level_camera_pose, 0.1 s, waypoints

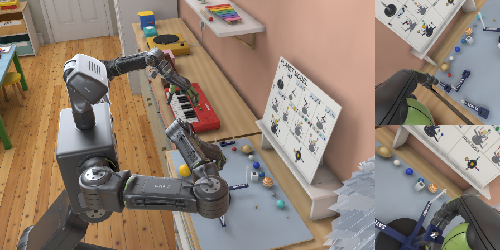R 38 861 1033, 3 100 0, 97 -3 23, 22, tips 15 28 124, 23 66 125, 6 66 125, -10 42 56, -22 42 51. L -65 777 1373, 0 100 0, -98 0 21, 96, tips 15 12 123, 24 -105 124, 6 -106 125, -10 -40 66, -22 -39 60. Base. Camera 1802, -3 54 84, 100 5 0
R510715508503600500597497523022t500500500i500500500m500500500r500500500l500500500 L484694593500600500402500521096t500500500i500500500m500500500r500500500l500500500 B500500500

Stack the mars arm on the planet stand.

R510721508503600500597497523009t502524492i499488497m500489495l501499501 Li499500500r500500501l501500501
